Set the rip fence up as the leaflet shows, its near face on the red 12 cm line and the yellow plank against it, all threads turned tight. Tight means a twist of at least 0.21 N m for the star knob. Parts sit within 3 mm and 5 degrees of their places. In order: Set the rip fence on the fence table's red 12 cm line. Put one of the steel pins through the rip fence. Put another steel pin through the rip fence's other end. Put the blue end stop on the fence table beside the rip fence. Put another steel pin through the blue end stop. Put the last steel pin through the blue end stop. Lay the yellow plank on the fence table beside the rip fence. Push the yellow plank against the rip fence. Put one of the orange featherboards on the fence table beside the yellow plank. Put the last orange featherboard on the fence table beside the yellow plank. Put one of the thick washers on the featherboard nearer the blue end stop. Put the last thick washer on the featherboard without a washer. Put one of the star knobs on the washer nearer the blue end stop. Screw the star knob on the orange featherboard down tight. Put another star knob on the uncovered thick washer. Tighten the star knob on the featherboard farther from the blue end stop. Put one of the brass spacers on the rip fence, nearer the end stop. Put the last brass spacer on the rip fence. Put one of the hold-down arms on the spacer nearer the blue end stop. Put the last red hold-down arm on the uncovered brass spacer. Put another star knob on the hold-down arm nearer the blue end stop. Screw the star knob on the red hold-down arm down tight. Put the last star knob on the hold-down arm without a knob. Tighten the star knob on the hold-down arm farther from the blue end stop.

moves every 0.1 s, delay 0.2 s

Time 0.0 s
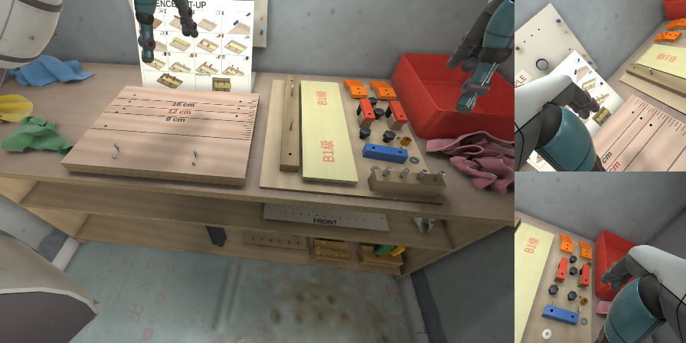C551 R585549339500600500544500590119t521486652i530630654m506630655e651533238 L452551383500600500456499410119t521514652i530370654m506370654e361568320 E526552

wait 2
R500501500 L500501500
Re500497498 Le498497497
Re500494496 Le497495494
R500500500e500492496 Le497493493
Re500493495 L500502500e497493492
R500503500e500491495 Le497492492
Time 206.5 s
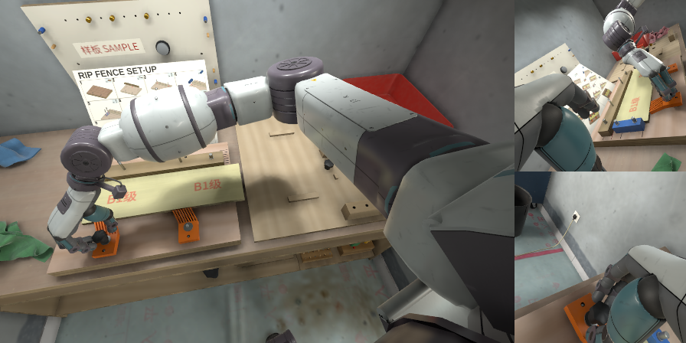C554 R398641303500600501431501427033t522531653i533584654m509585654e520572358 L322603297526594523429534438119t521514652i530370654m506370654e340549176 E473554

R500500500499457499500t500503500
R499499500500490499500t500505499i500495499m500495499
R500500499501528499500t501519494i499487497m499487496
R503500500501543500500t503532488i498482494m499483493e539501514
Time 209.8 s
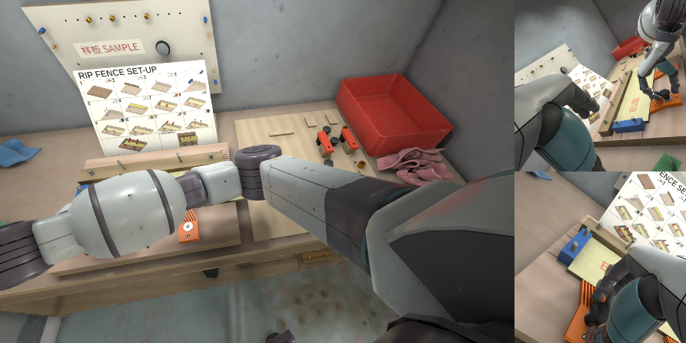C554 R397641302501600500479500598037t522529654i533586655m509586654e501608331 L322603297526594523429534438119t521514652i530370654m506370654e340549177 E473554

R502498502499445501500
R503499501499444501500e546468538
R502500501499446501500
R500498501498448501500
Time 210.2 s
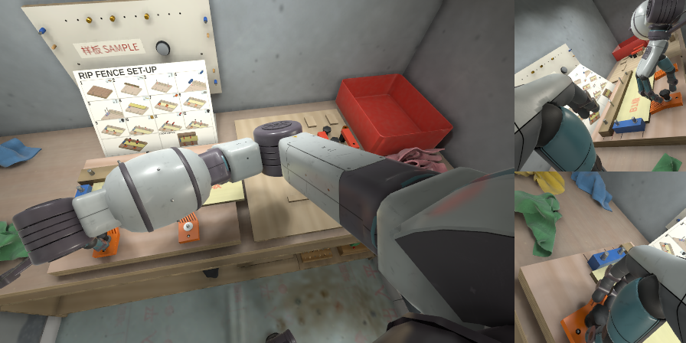C554 R397641302501600500425501566037t522529654i533586655m509586654e513600343 L322603297526594523430534438119t521514652i530370654m506370654e340549177 E473554

R500500500498453500500e521467522
R500499501498459501500
R500499501498462501500
R500499502498464500500e495466511
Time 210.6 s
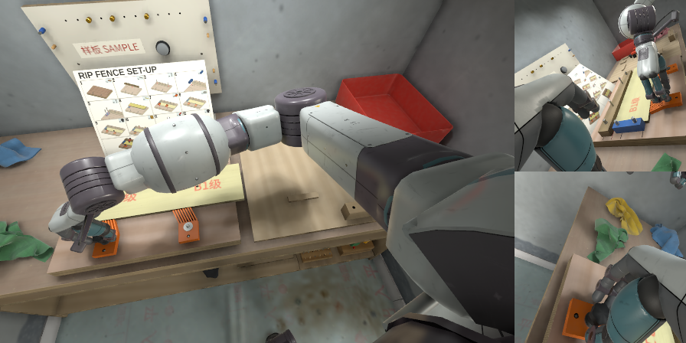C554 R398641302501600501400501499037t522529654i533586655m509586654e525586354 L322603297526594523430534438119t521514652i530370654m506370654e340549177 E473554

R499500501498465500500
R499499501498466500500
R500501500498466500500t500505500i500496500m500497500
R499499501499465500500t500506500i500495500m500495500
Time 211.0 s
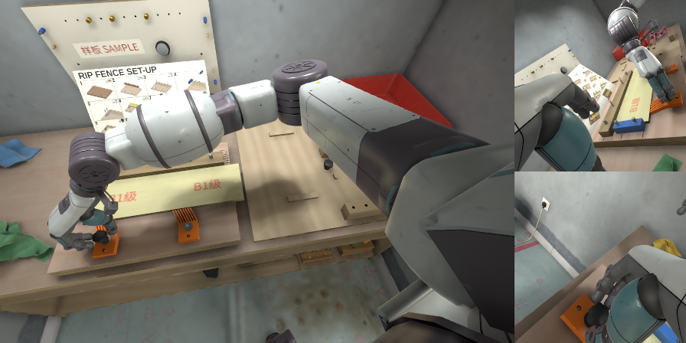C554 R397641303501600501414501448037t522529654i533586655m509586654e524573359 L322603297526594523429534438119t521514652i530370654m506370654e340549177 E473554

R499500500499464499500t500506500i500495500m500495500e476519486
R499501499500461499500t500505500i500495500m500495500e470531479
R500501499500454499500t499500500i500499500m500495500
R500500500500465499500t500512496i499494498m500495498
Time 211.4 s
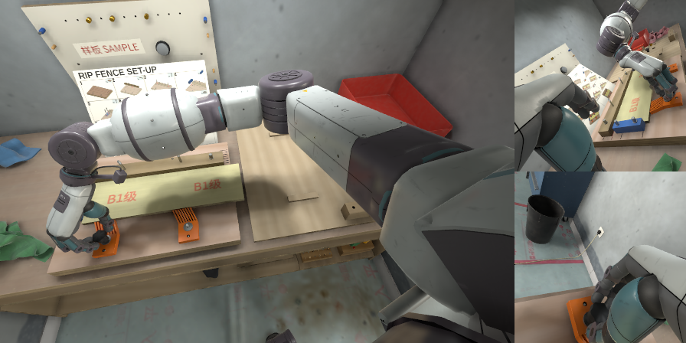C554 R397641303500600500452500412027t522535654i534582655m509581655e516577356 L322603297526594523429534438119t521514652i530370654m506370654e340549177 E473554

R499499500500503499500t502525491i499489496m500490495
R501501500500536499500t502530489i498486495m499488494
R502499500500545500500t502530489i498486496
R502499499500542500500t503532488i497485495m499488495
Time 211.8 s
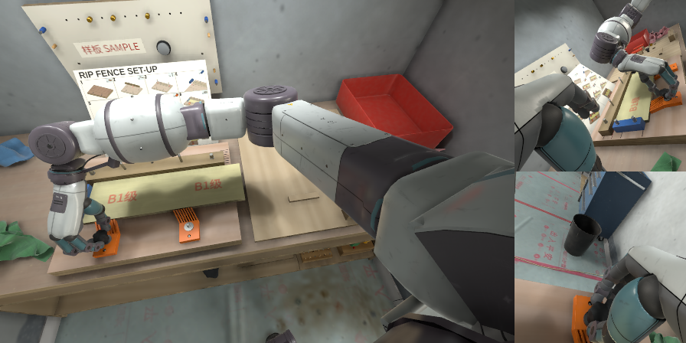C553 R398641303501600500471500404022t522537653i534580654m509578653e508582351 L322604297526594523430535438119t521514652i530370654m506370654e341549177 E473554

R500499499500539500500e528491512
R500499499500538501500t505530489
R500500499500536501500e518496506
R500500499500536501500t504528490i498486496m500489495
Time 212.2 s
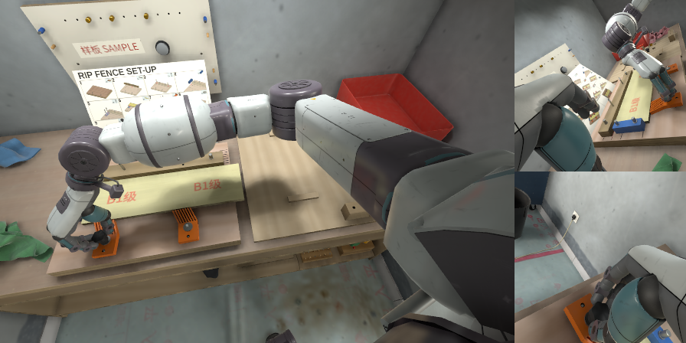C554 R398641303502600500421501439021t521538653i533580654m508579654e522582355 L322603297526594523429534438119t521514652i530370654m506370654e340549176 E473554

R500500499501537500500
R500500499501538500500t504527491i498487496m500490496
R499500499501541500500t504526491
R499500499501546500500
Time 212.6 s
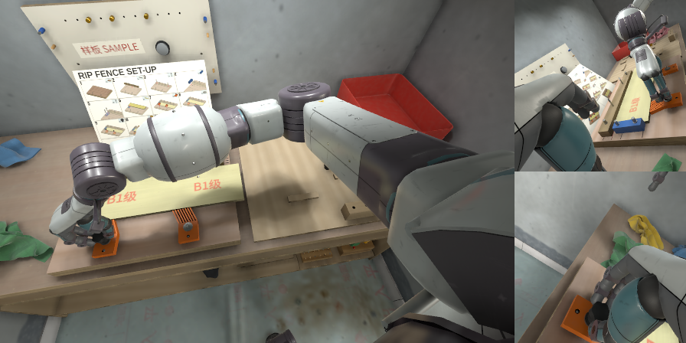C554 R398641303501600499401501489021t521538653i534580654m508579653e527584356 L322603297526594523429534438119t521514652i530370654m506370654e340549177 E473554

R499500499501550500500t504526491i498488496
R499500499501553500500e464531470
R498500499502555499500t503517495i499492498m500493498
R498500499502556498500t501504499i500498499m500498499e450527459
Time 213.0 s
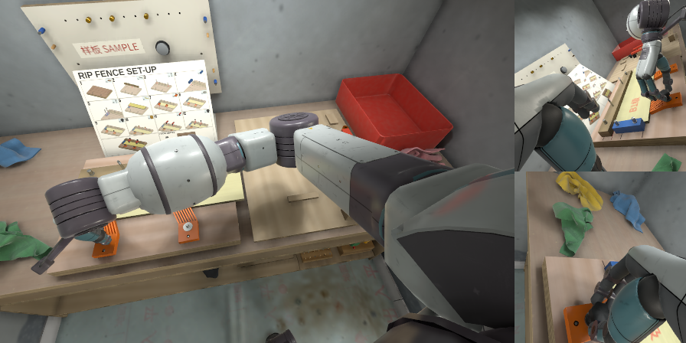C554 R397641302499600497417501555021t521538653i533580654m508579653e522598348 L322603297526594523429534438119t521514652i530370654m506370654e340549177 E473554

R499499499502542498500t500501500i500501500m500501500
R499500500502501499500t500501500e495496500
R500500500501463499500t501500500i500501500m500501500e526477530
R503500502500447499500i500502500
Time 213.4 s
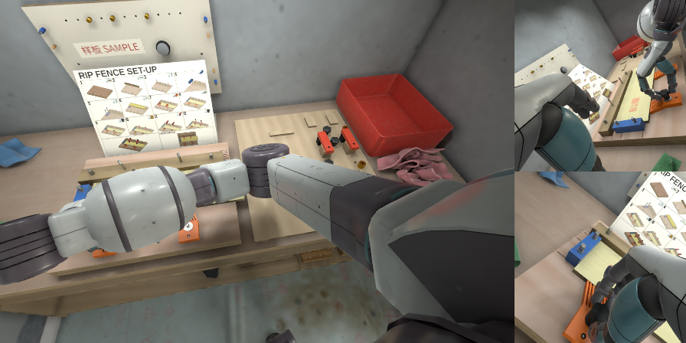C553 R397641302499600498467501594025t520536653i534580654m508581654e506609333 L322603297526594523429534438119t521514652i530370654m506370654e341549177 E473554

R503501502500444499500t500498499i500504500m500503499e543469536
R501500501499446500500t500495499i500505500m500506500
R500499500498448500500m501505501e529465527
R500501501498453500500m501502501
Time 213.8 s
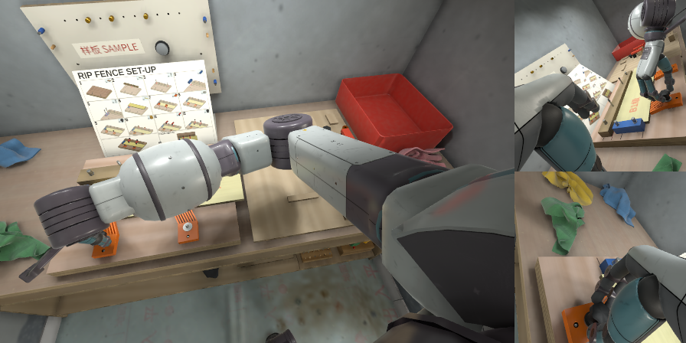C554 R397641302501600500416500555028t521534653i534583654m508582654e519598346 L322603297526594523429534438119t521514652i530370654m506370654e340549176 E473554

R500500502498458500500t500499501
R501500501498461500500e500467514
R501500502498463500500e493465512
R499499502499465500500
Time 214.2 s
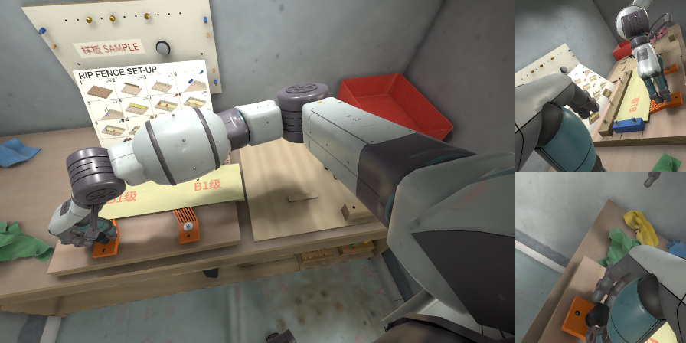C554 R398641302501600501401501488037t521529653i534586654m509586654e526584356 L322603297526594523430534438119t521514652i530370654m506370654e340549177 E473554

R498499501499465500500t500502500m500499500
R499500501498464500500t500506500i500497501m500495500
R499500500498463500500i500493501e478512489
R500500500499462499500t500505500i500494500m500495500e472519484
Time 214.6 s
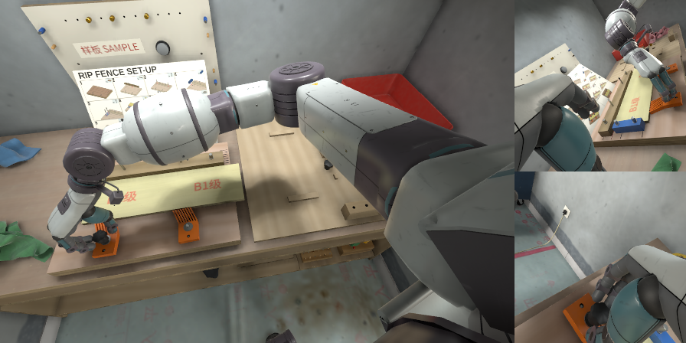C554 R398641303501600501424501434035t521530653i534586654m509586654e522574358 L322603297526594522429534438119t521514652i530370654m506370654e340549177 E473554

R499500499500457499500t500504500i500495500m500495500
R499500499500453499500t500504499i499496499m500498499
R499500499500479499500t502518495i498489497m499492497
R500500500500519499500t503530489i498484495m499487494e516500507
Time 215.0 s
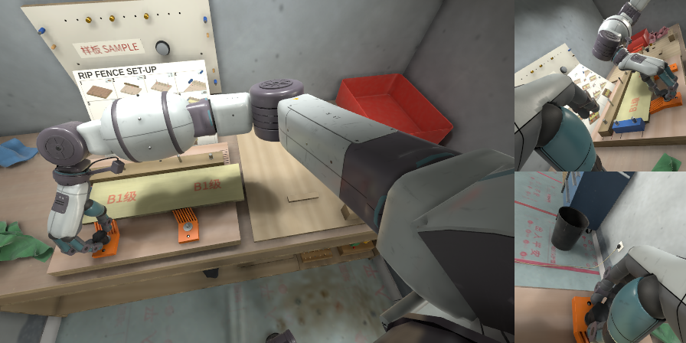C554 R397641303500600500475500403025t521535654i534581655m509580655e511580353 L322603297526594522429534438119t521514652i530370654m506370654e340549177 E473554

R502500500500541499500t502530489
R502500500500543500500t502530489i498484495
R501500500500540501500t503528491e532496512
R500500499500538501500t505526492i497485496m500488496e526486513
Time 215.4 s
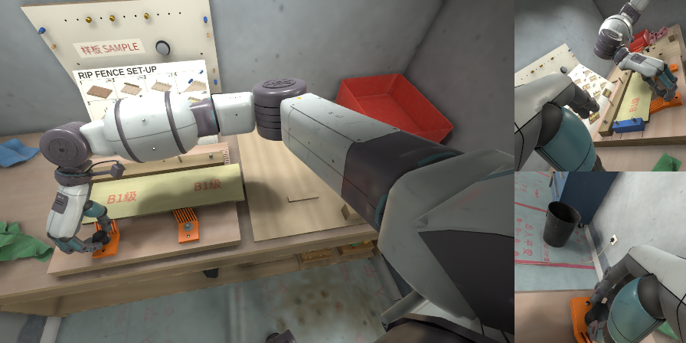C554 R397641303502600501458501409021t521538653i534579655m509579653e513580353 L322603297526594523430534438119t521514652i530370654m506370654e340549177 E473554

R501500500500536501500t505525492i497487496m500489496
R501500500500534501500t505523493m500490497
R501501500500534500500t504520494i498489497m499492498
R501501499500535500500t503518495i498490497m499493498
